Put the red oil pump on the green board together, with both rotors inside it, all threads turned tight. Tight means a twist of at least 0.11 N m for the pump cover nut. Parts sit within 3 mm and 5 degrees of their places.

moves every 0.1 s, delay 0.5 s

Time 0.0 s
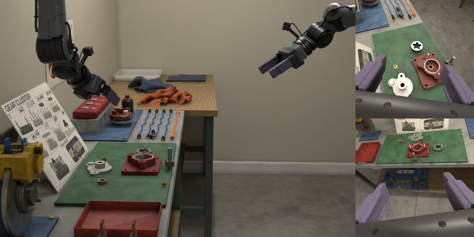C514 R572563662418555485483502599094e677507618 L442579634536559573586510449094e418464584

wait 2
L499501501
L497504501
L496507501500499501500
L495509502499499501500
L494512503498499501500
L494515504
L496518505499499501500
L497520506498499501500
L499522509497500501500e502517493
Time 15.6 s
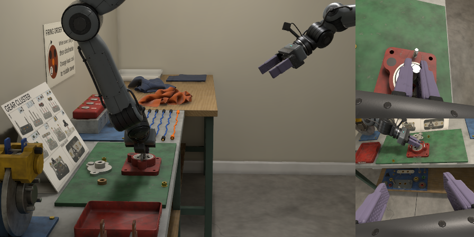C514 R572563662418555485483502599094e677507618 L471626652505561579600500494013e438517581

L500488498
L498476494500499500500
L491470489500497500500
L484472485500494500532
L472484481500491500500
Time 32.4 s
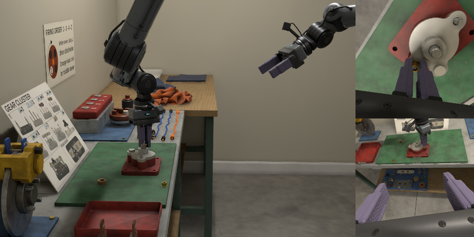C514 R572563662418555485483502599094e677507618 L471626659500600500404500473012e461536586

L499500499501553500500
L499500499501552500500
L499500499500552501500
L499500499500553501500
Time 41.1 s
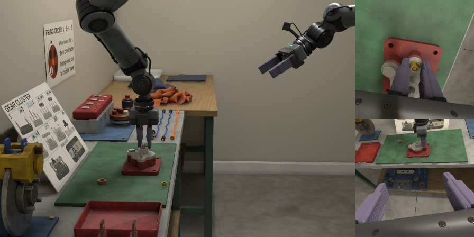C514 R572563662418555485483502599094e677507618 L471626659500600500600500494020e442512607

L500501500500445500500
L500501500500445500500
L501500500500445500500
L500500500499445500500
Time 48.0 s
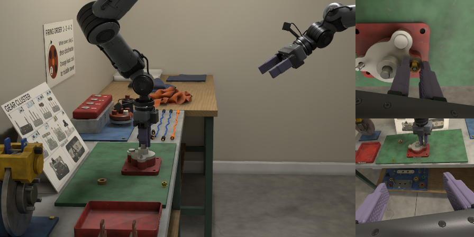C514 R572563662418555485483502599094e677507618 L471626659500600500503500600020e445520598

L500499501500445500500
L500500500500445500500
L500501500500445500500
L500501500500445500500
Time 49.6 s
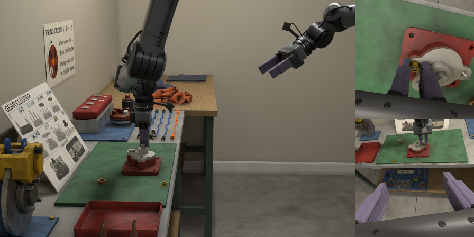C514 R572563662418555485483502599094e677507618 L471627659500600500517500401020e482545579

L500500500500543500500
L500500500500552500500
L500500500500554500500
L500500500500554500500e467487510
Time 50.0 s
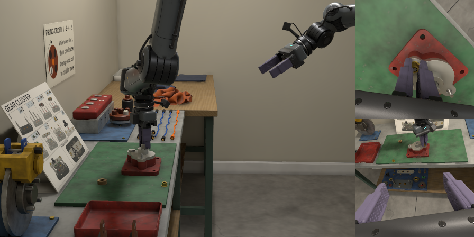C514 R572563662418555485483502599094e677507618 L471627659500600500544500410012e486546578

L500500500500553500500
L500500500500553500500
L500500500500554500500
L500500500500554500500
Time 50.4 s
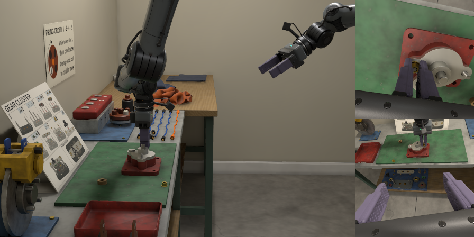C514 R571563662418555485483502599094e677507618 L471627659500600500474500403012e475542581

L500500500500553500500
L500500500500552500500
L500500500500552500500
L500500500500553500500
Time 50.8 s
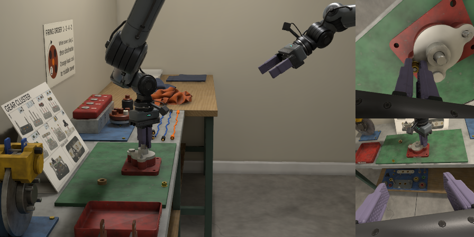C514 R571563662418555485483502599094e677507618 L471627659500600500412500452012e462536586

L500500500500553500500
L500500500501553500500
L500500500500553500500
L500500500500552500500
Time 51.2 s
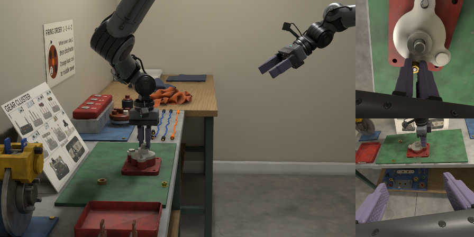C514 R571563662418555485483502599094e677507618 L471627659500600500405500530012e454530591

L500500500500552500500
L500500500500553500500
L500500500500553500500
L500500500500552500500
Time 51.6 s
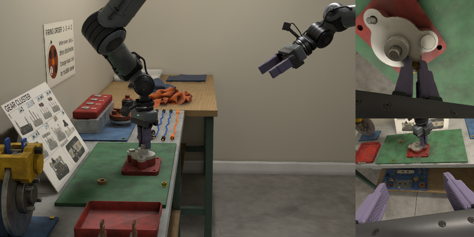C514 R571563662418555485483502599094e677507618 L471627659500600500456500590012e448524596

L500500500500553500500
L500500500500553500500
L500500500500553500500
L500500500500553500500
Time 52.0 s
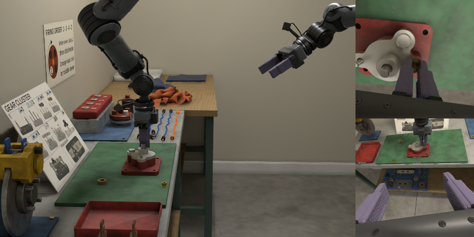C514 R571563662418555485483502599094e677507618 L471627659500600500534500594012e445519601

L500500500500549500510
L500500500500530500508
L500500500500510500500
hold
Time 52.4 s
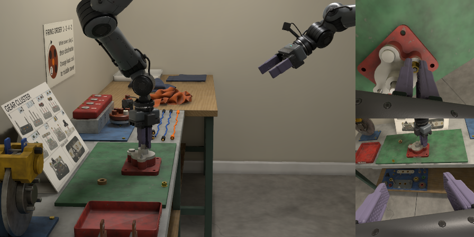C514 R571563662418555485483502599094e677507618 L471627659500600500591500541012e443514605

hold
hold
hold
hold
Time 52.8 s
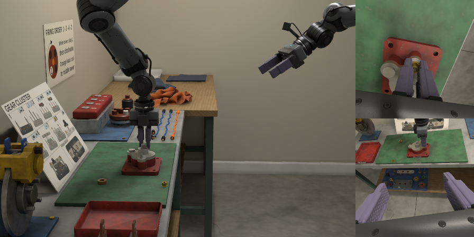C514 R572563662418555485483502599094e677507618 L471627659500600500600500495013e442512607

L500500500500477500500
L500500500500454500500
L500500499500446500500
L500500500500445500500
L500500500500445500500
L500500500500445500500
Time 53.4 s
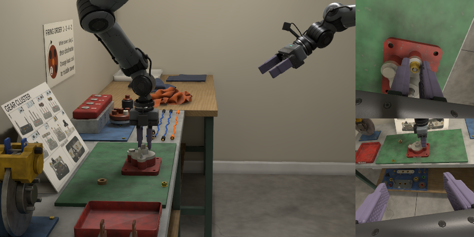C514 R572563662418555485483502599094e677507618 L471627659500600500600500499020e442513607

L500500500500445500500
L500500500500445500500
L500500500500445500500
L501501500500445500500
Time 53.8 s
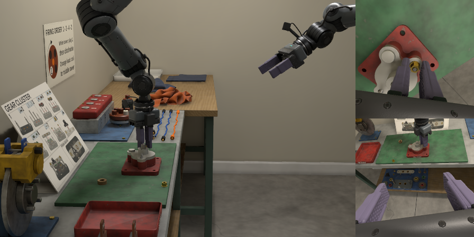C514 R572563662418555485483502599094e677507618 L471627659500600500569500573020e444517602

L500501500500445500500
L500500500500445500500
L500500500500445500500e514516487
L500500500500446500500
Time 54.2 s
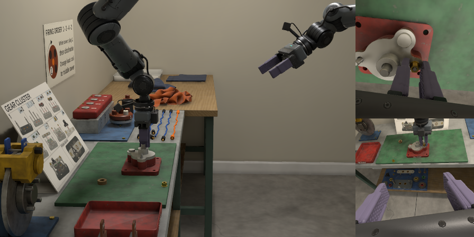C514 R572563662418555485483502599094e677507618 L471627659500600500492500600020e446522598

L500500499500446500500
L500500500500445500500
L500500500499445500500
L500500500499445500500
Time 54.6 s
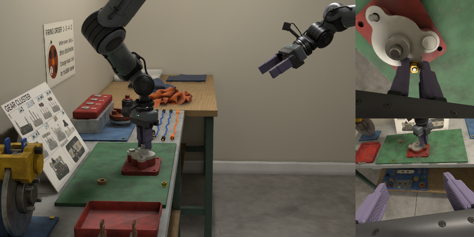C514 R571563662418555485483502599094e677507618 L471627659500600500420500560020e451528592

L500500501500445500500
L500501500500445500500
L500500500500446500500
L501500500500446501500
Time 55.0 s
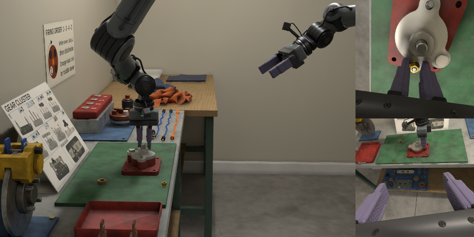C514 R571563662418555485483502599094e677507618 L471627659500600500402500481020e459534587

L500500500500445501500
L500500500500447500480
L500500500500457500500
L500500501500470501500
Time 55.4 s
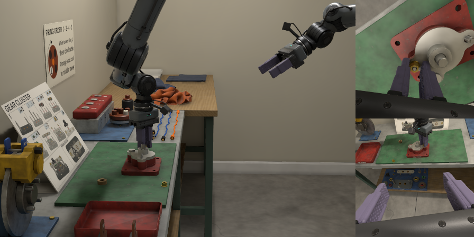C514 R571563662418555485483502599094e677507618 L471627659501600500448500414020e471541583

L500500501500484501500
L500500500500499501500
L500500500501523500500e485496502
L500500500501543500500
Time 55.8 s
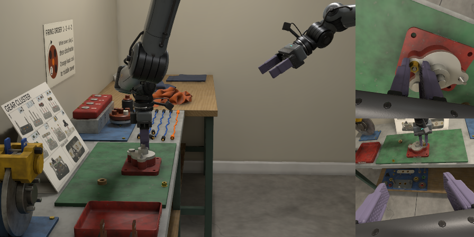C514 R572563662418555485483502599094e677507618 L471627659501600500526499404020e484545579

L500500500500552500500
L500500500500554501500
L500500500500554501500e467487511
L500500500500554500500
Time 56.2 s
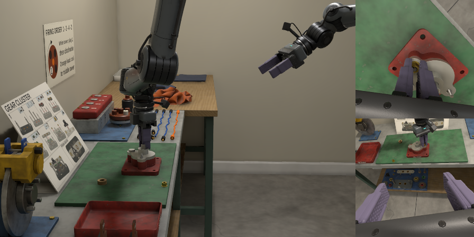C514 R572563662418555485483502599094e677507618 L471627659500600500540500408012e483545579

L500500500500554500500
L500500500500553500500
L500500500500553500500
L500500500500553500500
